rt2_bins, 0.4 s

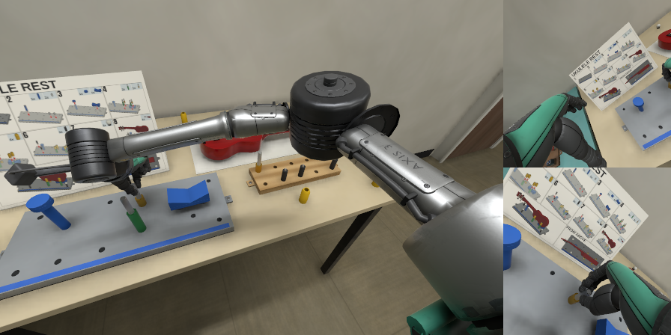R 534 113 89, 5 -1 -100, 100 1 5, 3, tips 15 38 125, 24 55 126, 6 58 125, -10 42 56, -22 42 50. L 448 419 325, 0 -1 -100, -100 0 0, 96, tips 15 12 123, 21 -106 124, 4 -106 125, -13 -107 122, -28 -104 102. Base. Head -20 36. Camera 140 -30 471, 68 -28 -68, -34 -94 5

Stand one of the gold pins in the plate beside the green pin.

0 128 126 144 128 128 128 229 128 124 128 128 132 128 128 132 128 128 128 128 128 128 128 128 128 128 128 128 128 0 128 128 128 128 128 128 128 128 128 128 128 128 128 128 128 128 128 128 128 128
